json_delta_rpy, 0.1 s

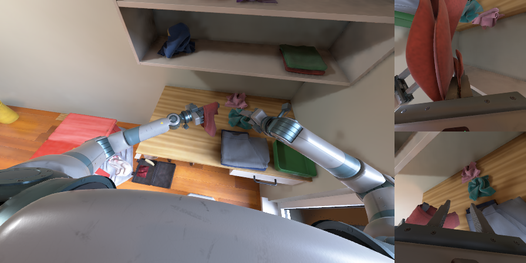R 587 -170 1098, 70 26 -67, -26 -78 -57, 60. L 647 -6 1093, 60 -80 -3, 78 60 -18, 4. Base. Head 10 58. Camera 123 11 1642, 52 9 -85, 17 -98 0

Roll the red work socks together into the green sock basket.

{"left": {"position": {"x": 0.0, "y": 0.7, "z": -1.1}, "rotation": {"roll": -2.0, "pitch": 3.0, "yaw": 0.3}, "grip": 0.00}}
